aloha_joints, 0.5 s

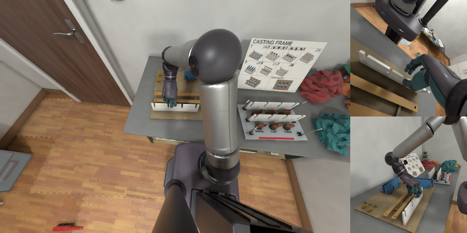R joints -35 34 -6 89 17 91 -161, 369 225 110, 0 -1 -100, -99 -11 0, 20, tips 14 29 124, 24 64 126, 7 64 126, -10 40 66, -21 39 59. Torso joints 606. Base. Camera 4 164 671, 44 6 -90, 14 -99 0
[-0.610, 0.598, -0.097, 1.559, 0.290, 1.595, -2.817, 0.21, 0.014, 0.029, 0.124, 0.024, 0.064, 0.126, 0.007, 0.064, 0.126, -0.010, 0.040, 0.066, -0.021, 0.039, 0.059, 0.606, 0.000, 0.000, 0.000]

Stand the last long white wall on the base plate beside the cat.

[-0.606, 0.600, -0.097, 1.563, 0.289, 1.590, -2.821, 0.21, 0.015, 0.029, 0.124, 0.024, 0.064, 0.126, 0.007, 0.064, 0.125, -0.010, 0.040, 0.066, -0.021, 0.040, 0.059, 0.606, 0.000, 0.000, 0.001]
